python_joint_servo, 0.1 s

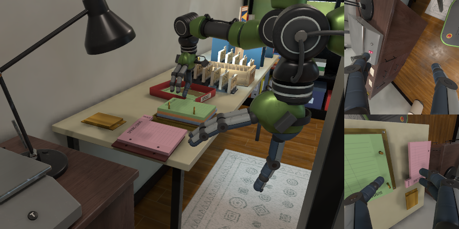R joints 39 -8 100 -11 -89 -107, 346 -371 941, 17 43 -89, 34 82 46, 75, tips 0 -47 145, 12 45 147, -12 45 147. L joints -14 -49 136 1 -91 14, 232 219 1014, 59 -1 -81, -81 0 -59, 126, tips 0 75 145, 12 -74 147, -12 -74 147. Torso joints 826. Base. Camera 306 674 1286, 6 -92 -39, -100 -8 3
right.servo_j([0.689, -0.146, 1.742, -0.198, -1.545, -1.875])
right.gripper.move(0.075)
right.move_thumb(0.000, -0.047, 0.145)
right.move_index(0.012, 0.045, 0.147)
right.move_middle(-0.012, 0.045, 0.147)
left.servo_j([-0.248, -0.859, 2.373, 0.009, -1.581, 0.244])
left.gripper.move(0.126)
left.move_thumb(0.000, 0.075, 0.145)
left.move_index(0.012, -0.074, 0.147)
left.move_middle(-0.012, -0.074, 0.147)
torso.move(0.826)
base.move(0.000, 0.000, 0.000)

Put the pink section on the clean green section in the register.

right.servo_j([0.488, -0.174, 1.786, -0.206, -1.597, -1.690])
right.gripper.move(0.076)
right.move_index(0.012, 0.046, 0.147)
right.move_middle(-0.012, 0.046, 0.147)
